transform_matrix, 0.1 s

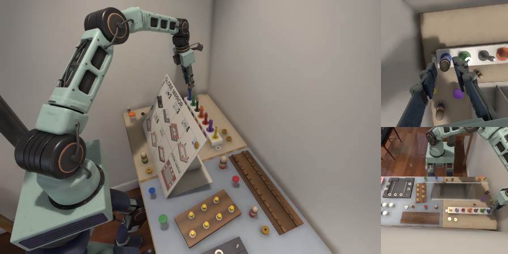R 553 448 150, 18 3 -98, 17 -99 0, 34. Base. Camera 226 -401 714, 26 67 -70, 93 -37 0
matrix: 0.969 0.172 0.175 0.553 0.170 -0.985 0.028 0.448 0.177 0.002 -0.984 0.150; gripper: 0.034
base: 0.000 0.000 0.000

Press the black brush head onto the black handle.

matrix: 0.970 0.172 0.174 0.553 0.169 -0.985 0.028 0.448 0.176 0.002 -0.984 0.190
